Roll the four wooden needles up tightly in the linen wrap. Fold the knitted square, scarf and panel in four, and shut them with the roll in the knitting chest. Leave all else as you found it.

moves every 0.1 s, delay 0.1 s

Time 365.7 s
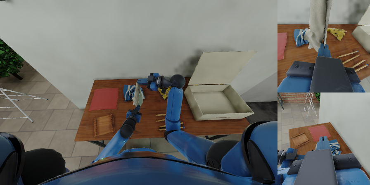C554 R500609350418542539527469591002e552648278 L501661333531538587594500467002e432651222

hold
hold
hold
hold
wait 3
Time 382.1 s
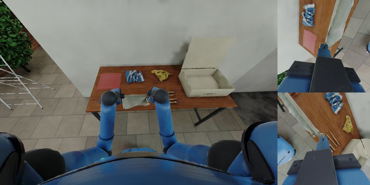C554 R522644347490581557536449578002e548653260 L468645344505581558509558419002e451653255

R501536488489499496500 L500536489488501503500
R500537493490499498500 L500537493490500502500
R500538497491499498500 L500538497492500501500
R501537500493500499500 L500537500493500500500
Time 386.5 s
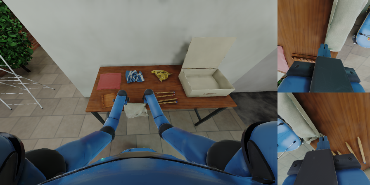C554 R520710371499598521530481593002e543645283 L467711369500598521505521402002e453645278

hold
hold
hold
hold
hold
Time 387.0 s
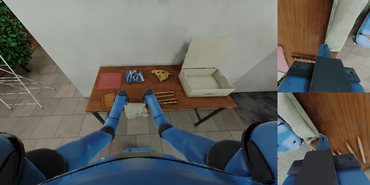C554 R520710371499598521530481593002e543645283 L467711369500598521505521402002e453645278

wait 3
B503500500
B507500500
B511500500
B515500500
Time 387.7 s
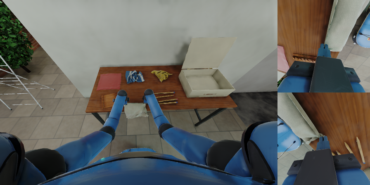C554 R520710372499598521530480593002e543645283 L467710369500598521505521402002e453645278

B519500500
B522500500
B525500500
B528500500
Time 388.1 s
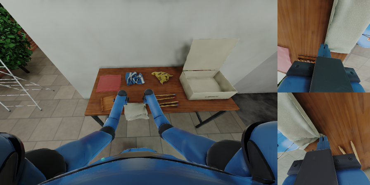C554 R520710371499598521530481593002e543645283 L467711369500598521505521402002e453645278

B530500500
B531500500
B533500500
B534500500
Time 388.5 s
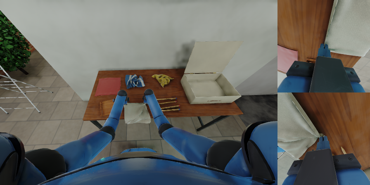C554 R520710371499598521530481593002e543645281 L467711369500598521505521402002e453645276

B535500500
B535500500
B534500500
B533500501
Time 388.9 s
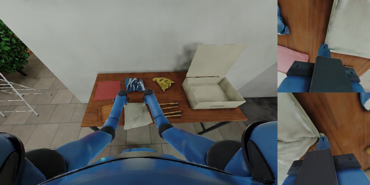C554 R520711371499598521530481593002e543645282 L467711369500598521505521402002e453645278

B532500501
B531500500
B529500500
B526500500
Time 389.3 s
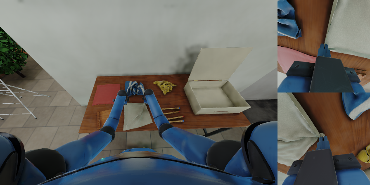C554 R520711371499598521530481593002e543645283 L467711369500598521505521402002e453645278

B523500500
B520500500
B517500500
B513500500
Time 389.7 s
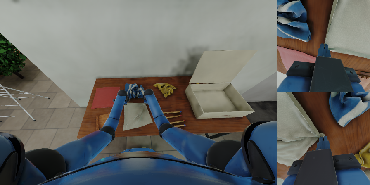C554 R520711371499598520530481593002e543645281 L467711369500598521505521402002e453645277

B509500500
B505500500
hold
hold
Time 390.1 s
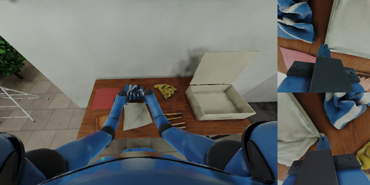C554 R520711371499598520530481593002e543645282 L467711369500598521505521402002e453645278

R500505501496500500500 L500505501496500500500
R501511503492500500500 L500511503491500500500
R501514506490500499500 L500513506489500500500
R501513505490500500522 L499512505490500500514
